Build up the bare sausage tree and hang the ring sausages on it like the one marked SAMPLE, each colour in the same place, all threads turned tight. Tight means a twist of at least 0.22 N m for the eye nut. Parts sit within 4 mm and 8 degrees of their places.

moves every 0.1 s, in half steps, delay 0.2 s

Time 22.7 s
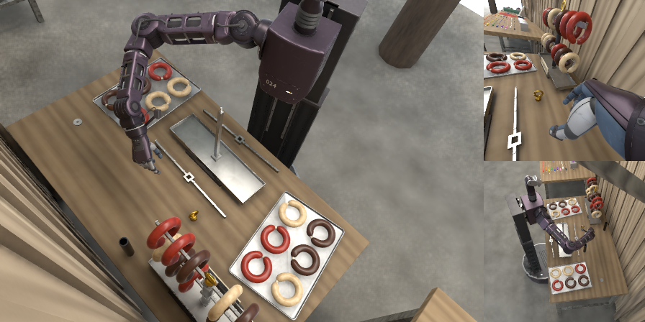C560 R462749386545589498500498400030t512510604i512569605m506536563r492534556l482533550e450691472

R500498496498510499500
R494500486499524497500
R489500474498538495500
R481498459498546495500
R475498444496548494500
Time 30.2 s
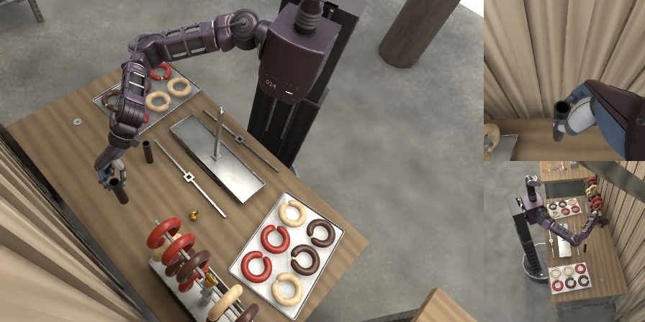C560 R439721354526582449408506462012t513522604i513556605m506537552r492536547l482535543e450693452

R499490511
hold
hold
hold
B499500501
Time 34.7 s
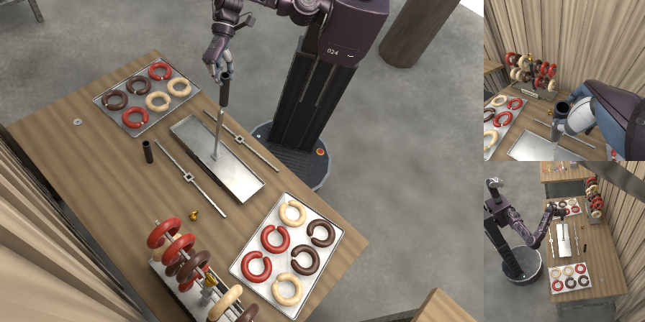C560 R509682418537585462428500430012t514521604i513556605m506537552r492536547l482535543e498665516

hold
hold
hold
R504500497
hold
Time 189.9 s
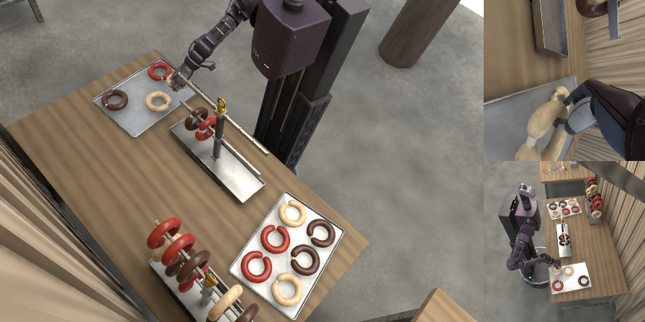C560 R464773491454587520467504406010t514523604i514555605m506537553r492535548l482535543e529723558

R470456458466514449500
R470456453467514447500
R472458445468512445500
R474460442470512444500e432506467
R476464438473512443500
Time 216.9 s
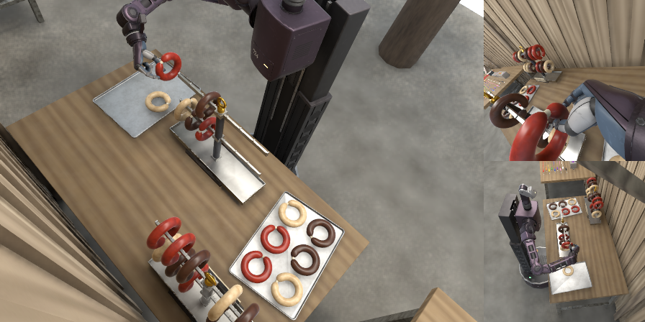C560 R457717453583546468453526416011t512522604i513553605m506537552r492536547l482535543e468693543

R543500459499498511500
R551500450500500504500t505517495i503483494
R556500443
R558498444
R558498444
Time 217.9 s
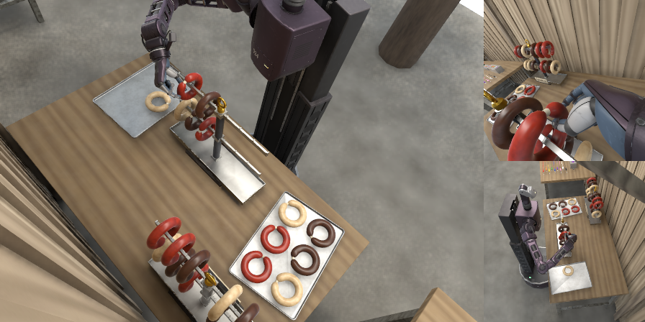C560 R477718434575558468450518415011t514522604i515553605m506537552r492536547l482535543e464697534

R509522500
R505518503t502513497i500487496
Rt501505499i500496499
Rt500499500i500501500
Rt500497500i501503500
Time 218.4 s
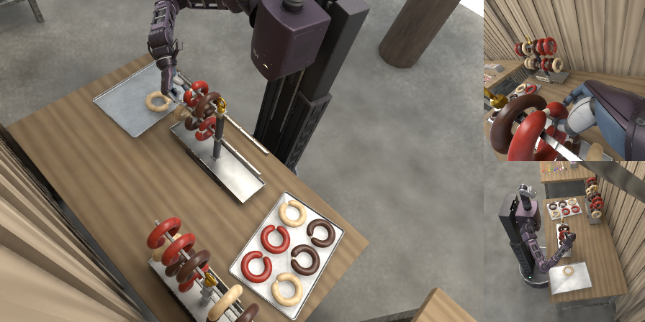C560 R481722431575557468450518415011t514522604i514553605m506537552r492536547l482535543e464699532

Rt500495500i501504500
Rt500494500i500507500m500499504r500500501l501498502
Rt500496500i499506500m500499505r500498505l500499502
Rt499499500m500500505r500499504l500498505
Rm500500505l500499503
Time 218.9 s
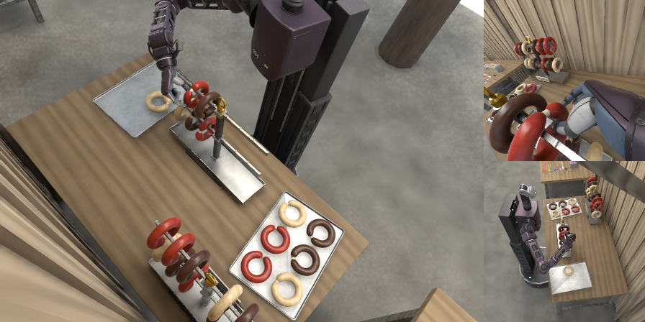C560 R481722431575557468450518415017t514518604i515558605m506537552r492536547l482535543e464699532

Ri499501500m500500505r500500502l500500501
Rl501500501
Rr500500502
Rr500500502l500500501
Rl500500501
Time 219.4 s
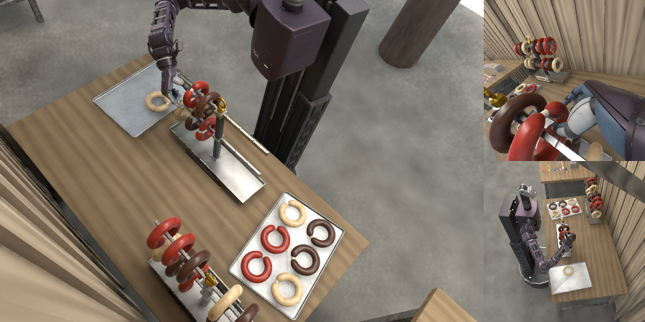C560 R481722431575557468450518415022t513516604i513563605m506536561r492534552l482533547e464699532

Rr500500502l500500501
R499500502l500500501
R494500508l500500501
R483500516
R468500519
R452500514
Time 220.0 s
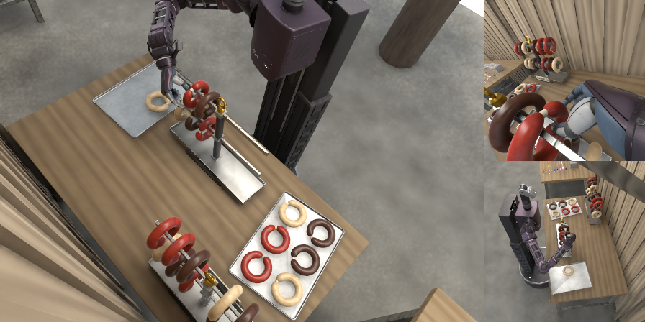C560 R480722432575557468450518415022t513516604i513563605m506537562r492534555l482533549e464699533

R436498506
R425498493501502503500
R414490492500508509500t500498500i500501500
R407476497500518518500
R404456507502524526500i500501500
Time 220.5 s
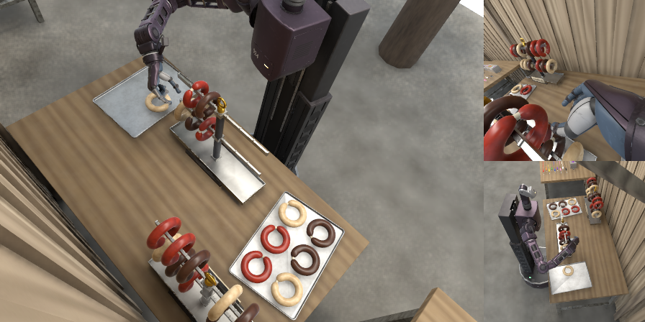C560 R468722434575558468450518415022t513516604i513563605m506537562r492534555l482533549e464698533

R403436518506522528500
R406424517510510525500
R413426512513496518500
R434442502514488512500
R463466497511488505500
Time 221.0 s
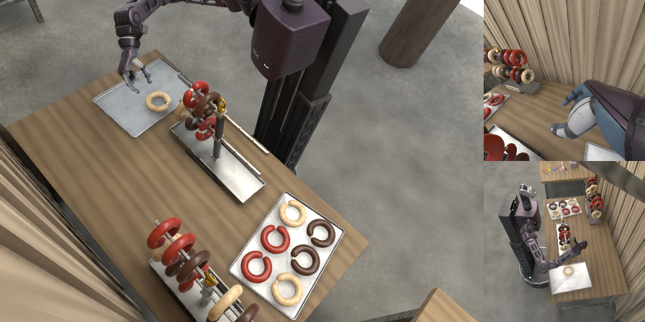C560 R447714436560569460437511423024t513514604i513564605m506537562r492534555l482533549e461691531

R487486498505492503500
hold
hold
hold
hold
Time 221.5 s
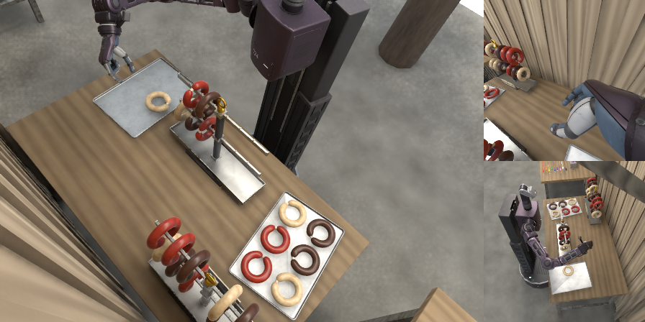C560 R435704437557576470441513420024t513514604i513564605m506537562r492534555l482533549e457687524

hold
B498504501
B495510502
B492518504
B489525505
B486533507
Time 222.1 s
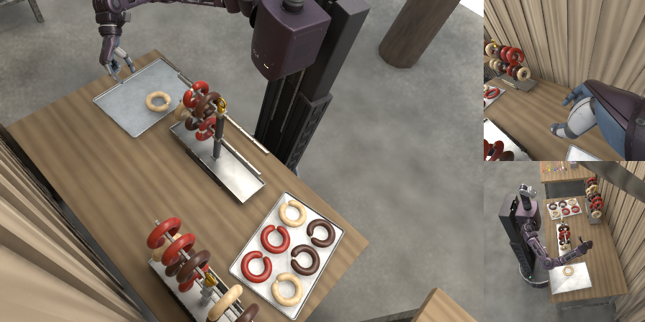C560 R436705436558576470441513420024t513514604i513564605m506537562r492534555l482533549e459687523

B482539508
B479545509
B477550510
B475555512
B473559513
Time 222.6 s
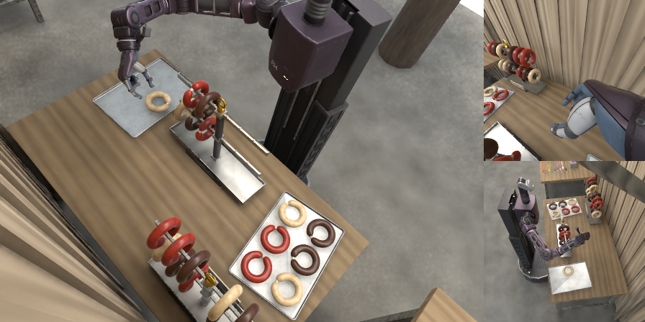C560 R453705421558576472444513418024t513514604i513564605m506537562r492534555l482533549e473687509

B472562513
B470564513
B469566514
B469567514
B469568514
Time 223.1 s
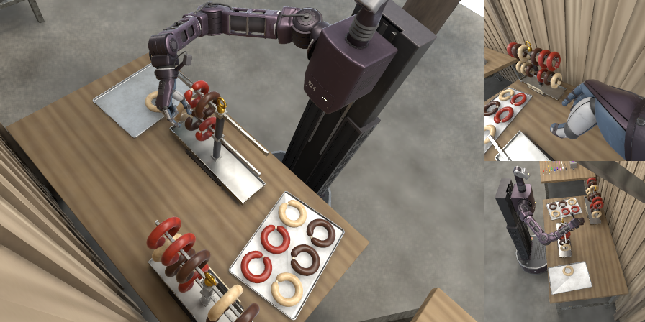C560 R481704400559576474447513416024t513514604i513564605m506537562r492534555l482533549e501687486

B470566514
B470564514
B472562513
B473559512
B475554511
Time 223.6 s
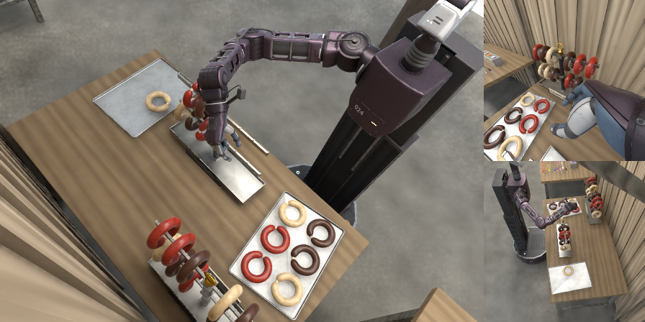C560 R521704372561576477452513413024t513514604i513564605m506537562r492534555l482533549e532687461

B477550510
B480544509
B483538508
B485532507
B488525505
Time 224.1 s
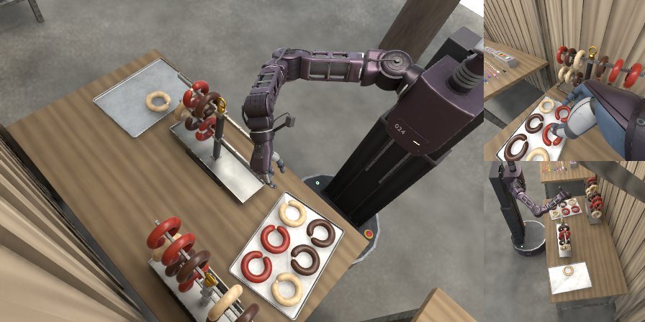C560 R551704354561576480455513412024t513514604i513564605m506537562r492534555l482533549e558687443

B492518504
B496511502
B498506501
B499509502
B498521505
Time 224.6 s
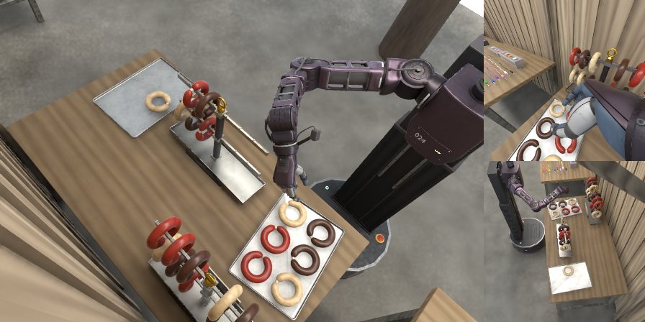C560 R564704346562576481457513411024t513514604i513564605m506537562r492534555l482533549e570687436

B497536507
B495548510
B494557512
B494562513
B494565513
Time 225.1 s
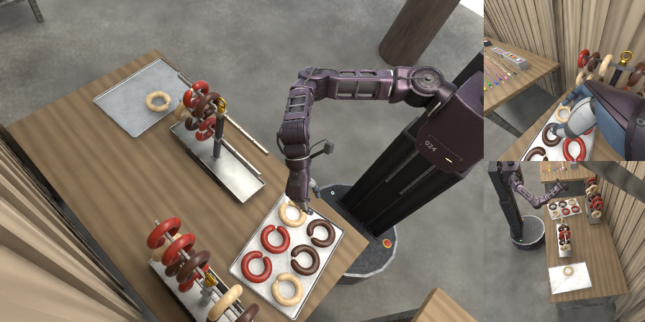C560 R574704335562576482458513410024t513514604i513564605m506537562r492534555l482533549e579687424

B493565513
B493563513
B494556511
B496547510
B497536508
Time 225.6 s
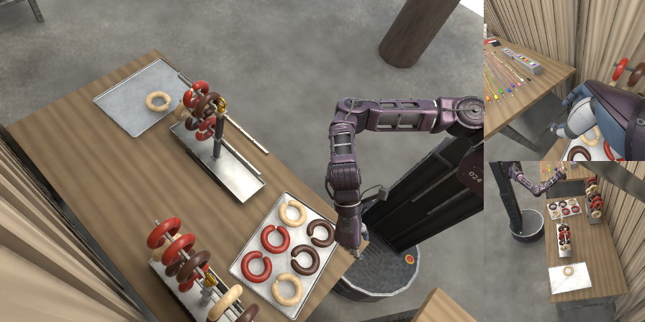C560 R603704307563576485463513408024t513514604i513564605m506537562r492534555l482533549e603687397

B498523505
B499511502
hold
hold
hold
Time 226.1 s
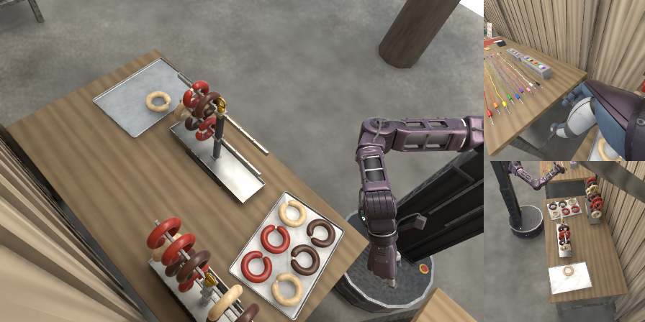C560 R619704293563576487465513407024t513514604i513564605m506537562r492534555l482533549e616687384

hold
hold
R504502500
R502512501e500514500
R502528501e499530502
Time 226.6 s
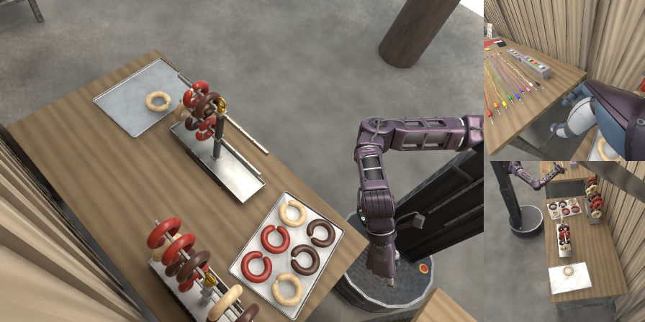C560 R618704294563576487465513407024t513514604i513564605m506537562r492534555l482533549e616687384

R503544499e500546500
R503554499e501552503
R502558501e501554503
R502554501e501552503
R502552501e501550503
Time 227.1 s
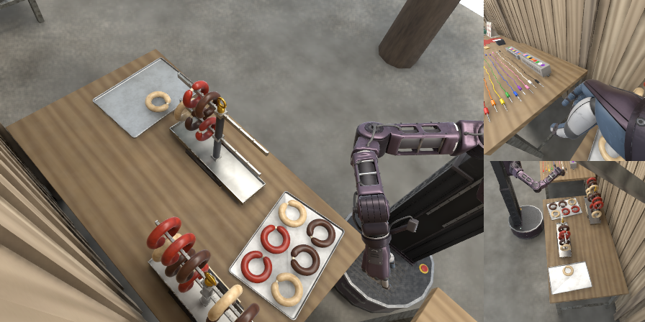C560 R618712294563576487465513407024t513514604i513564605m506537562r492534555l482533549e616695384

R503546499e500546500
R503544499e500546500
R503542499e500546500
R503542499e500546500
R503536499e500542500
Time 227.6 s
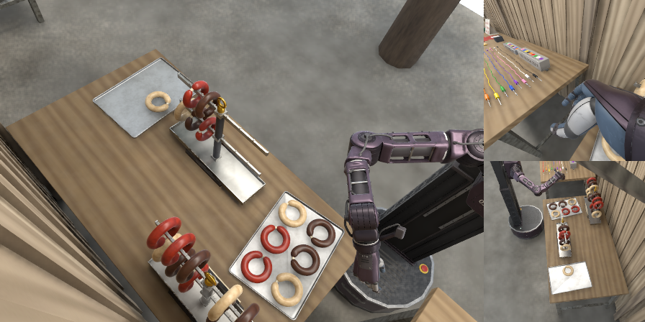C560 R618725294563576487465513407024t513514604i513564605m506537562r492534555l482533549e616706384

R504524500e498532499
hold
hold
hold
hold
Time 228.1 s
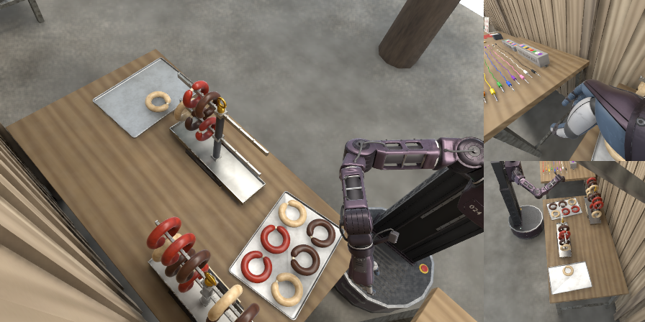C560 R618732294563576487465513407024t513514604i513564605m506537562r492534555l482533549e616715384

hold
R502500501499500502500
R501500503498498508500
R498502508497496523500
R497508514496494538500
R491516527495492549500
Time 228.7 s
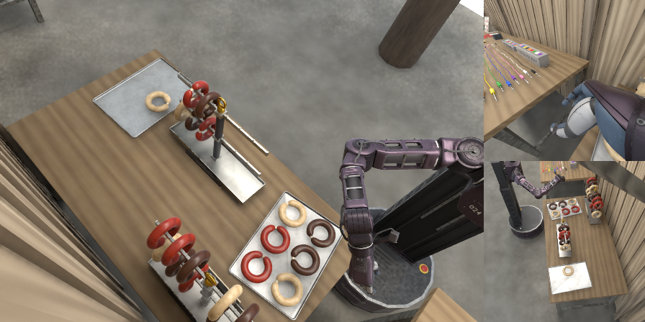C560 R618732294562577486465512407024t513514604i513564605m506537562r492534555l482533549e616715384

R482526540494490555500
R470538554495488558500
R463548564496486561500
R457556570498484560500
R451562574498482560500
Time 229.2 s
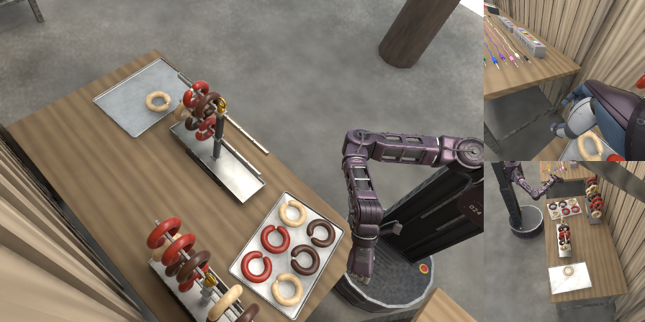C560 R613737301529595486470495405024t513514604i513564605m506537562r492534555l482533549e617713394

R447568576499480558500
R446570574499480558500
R446572569500478556500
R450572562500476556500
R455570553500474556500
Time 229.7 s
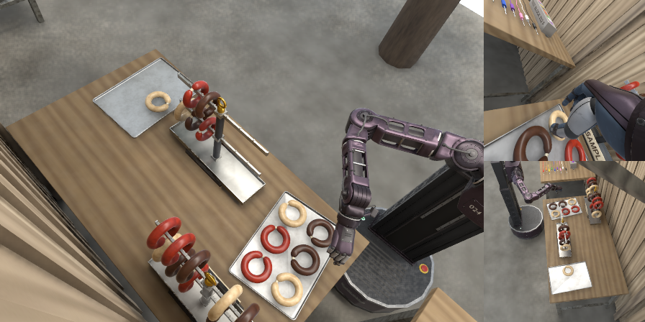C560 R599753319483597485490483402024t513514604i513564605m506537562r492534555l482533549e623712413

R464566544499474554500
R475556532499476546500
R485544520499480538500
R495528509500486522500
R501514503501492512500
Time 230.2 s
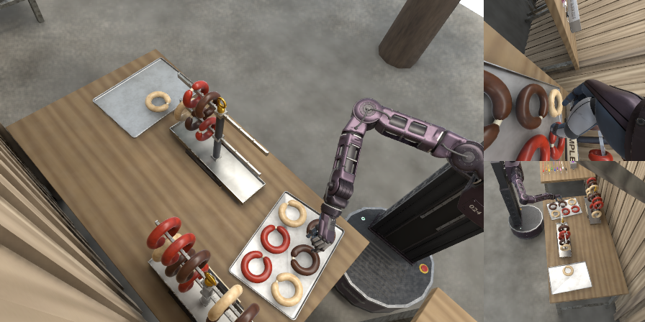C560 R588768331447582477518485403024t513514604i513564605m506537562r492534555l482533549e627711421

R501504498500498504500
hold
hold
R503498499
hold
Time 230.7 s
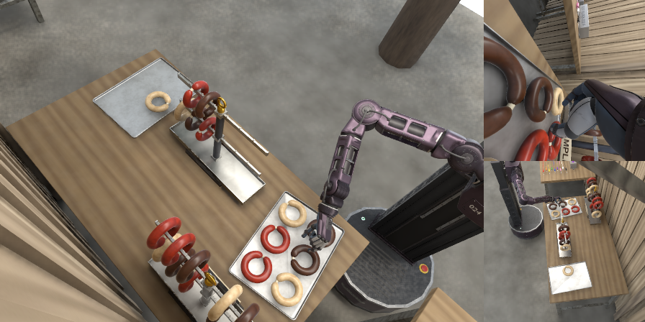C560 R587772332440575473526487404024t513514604i513564605m506537562r492534555l482533549e628713422

hold
R503508499
R503520499
R503540499
R503554499
R503558499
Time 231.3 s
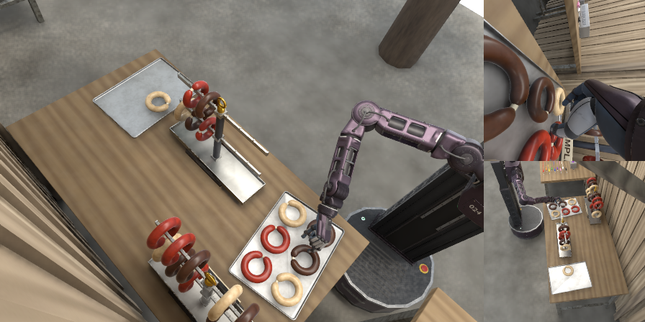C560 R587774332440576473526487404024t513514604i513564605m506537562r492534555l482533549e628714421

R503552499
R503538499
R503524499
hold
hold
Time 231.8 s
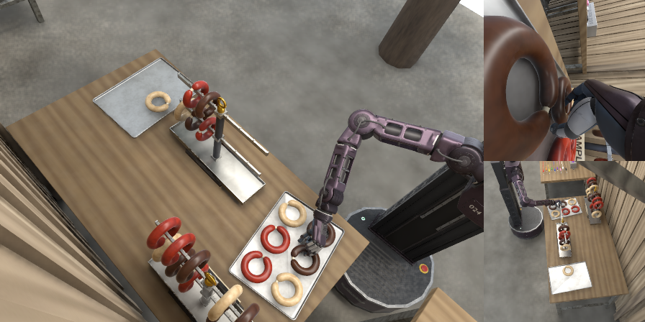C560 R587786332440576473526487404024t513514604i513564605m506537562r492534555l482533549e629722419

hold
Rt500505500i500495500
hold
R500500500t500505500i500495500
Rt500504500i500495500
Rt500504500i500495500
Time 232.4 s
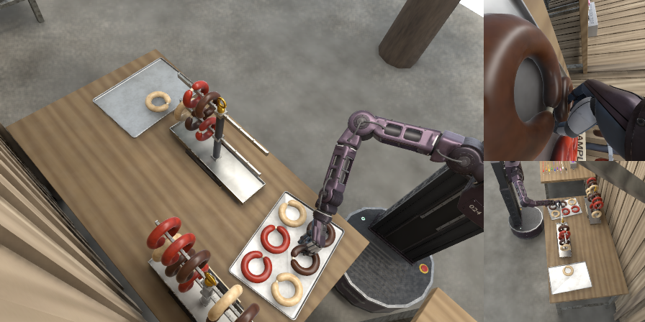C560 R587786332440575473526487404018t513518604i513560605m506537562r492534555l482533549e629723419

Ri500501500
Rt500504500i500502500
Rt500502499i500496499
Rt500509498i501488497m500500499r500500498l501500499
Rt501515496i502481495m500500497l501500498
Rt502518494i503481494r500500497
Rt502519494m500500497l500500498
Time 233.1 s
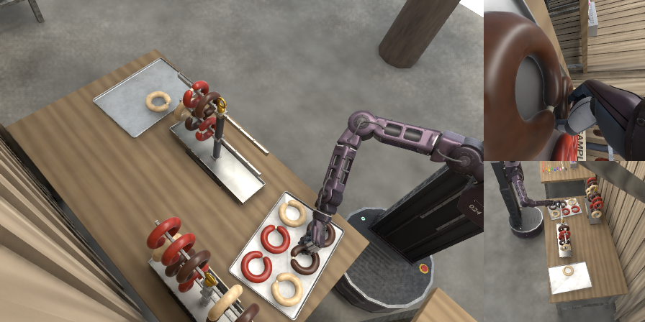C560 R587787332440575473526487404012t513522604i513557605m506537562r492534555l482533549e629723419

Ri503482494m500500497r500500498l500500498
Rr500500498
Rm500500497r500500498l500501498
hold
R503498499m500500498r500500498l500501498
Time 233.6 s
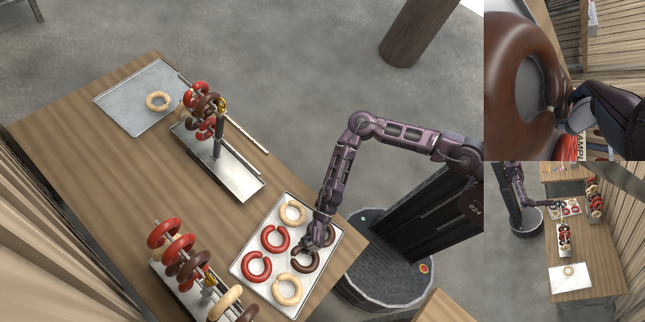C560 R587787332440575473526487404009t513523604i513554605m506537557r492534551l482533546e629723419

R503494499
R503480499m500501498r500500498l500501498
R503460499
R500438504502498505500
R498422513506492514500r499501499
R490412533512486529500
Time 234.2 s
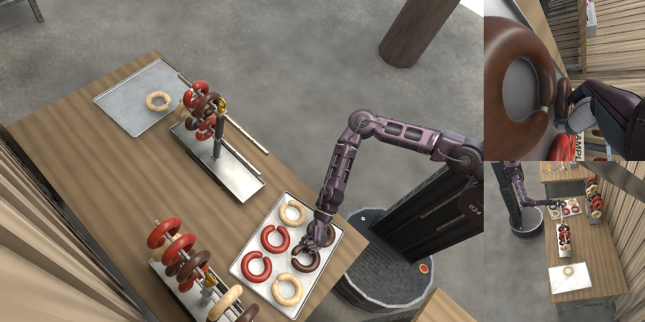C560 R587783332440575474526487404010t513523604i513554605m506537553r492534548l482535543e629721419

R481410555517484540500
R469416578521484547500
R461422593524488550500r500501499
R458430600523494552500
R455436601524498555500
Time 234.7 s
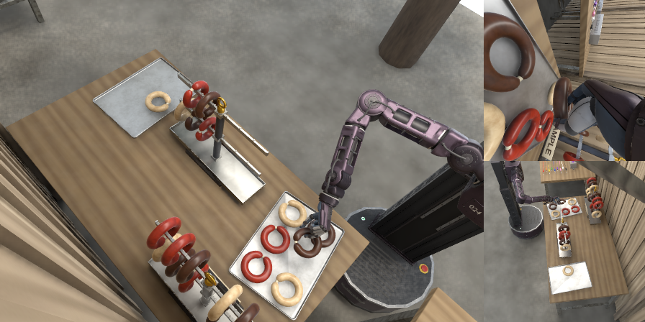C560 R584766340428565474535501406010t512524604i513554605m506538553r491535548l482535543e631704427

R454448593524504553500
R454458584526508554500
R460468569529514553500
R463478555531516554500
R467486542532520552500
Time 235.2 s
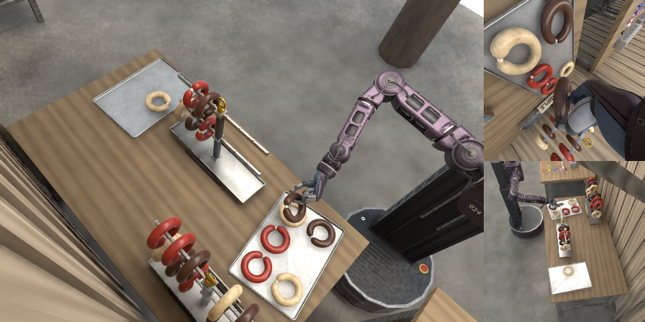C560 R571749365406529483527538412010t512524604i513554605m506538553r491536547l482535543e641694438

R470492532533520550500
R474496525534522547500
R477498519537524546500
R480500517535524545500
R482502513533522542500
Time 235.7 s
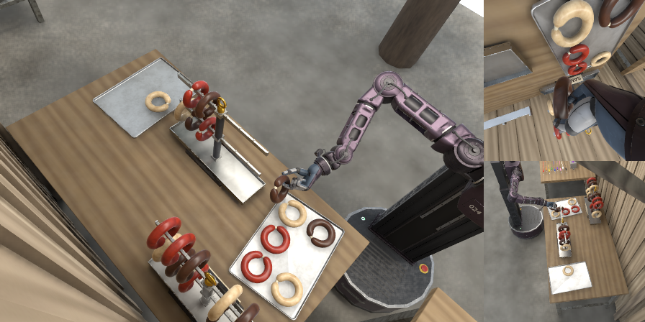C560 R563744376400490501493565424010t512524604i513554605m506538553r491536547l482535543e641698439

R487502511526518532500
R493500505518512518500
R499500502507506508500
hold
hold
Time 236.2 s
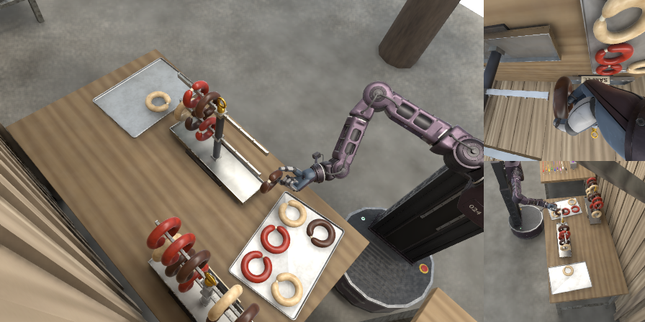C560 R559744380408461510462574445010t512524604i513554605m506538553r491536547l482535543e635702432

R501498498
hold
Rt504518494
hold
R500498500
R496498503497502496500
